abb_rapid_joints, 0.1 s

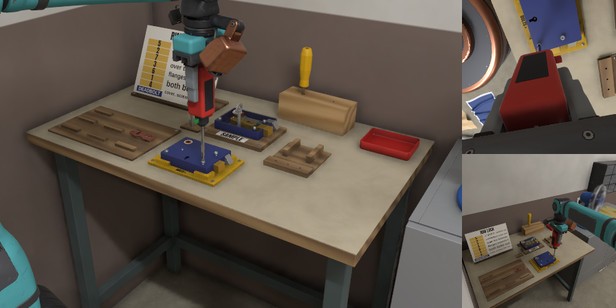R joints 20 -16 113 1 83 84, 465 -140 194, 1 2 -100, 97 -23 0, 42. Camera -406 -599 582, 80 36 -47, 41 -91 0
MoveAbsJ [19.8,-16.3,113.0,1.4,83.2,83.5], vmax, fine, tool0;
g_MoveTo 41.9;

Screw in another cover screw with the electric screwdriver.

MoveAbsJ [19.6,-16.3,113.7,1.3,82.4,83.7], vmax, fine, tool0;
g_MoveTo 31.7;
